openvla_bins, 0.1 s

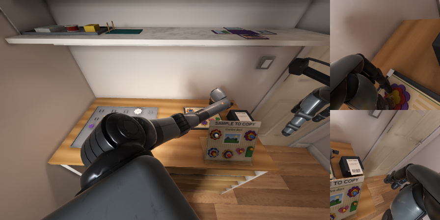R 360 30 304, 0 71 70, 81 -41 42, 96, tips 17 -13 122, 29 106 123, 6 107 125, -18 107 121. L 369 -9 847, -1 72 69, -42 63 -66, 2, tips 16 -32 124, 24 -57 125, 6 -45 63, -13 -42 56. Base. Head 54 44. Camera 624, 0 -71 -70

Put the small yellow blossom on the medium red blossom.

128 128 128 128 128 128 255 128 128 128 128 128 128 128 128 128 128 128 128 128 128 128 128 128 128 0 128 132 129 128 123 129 128 129 131 128 129 130 128 128 128 128 128
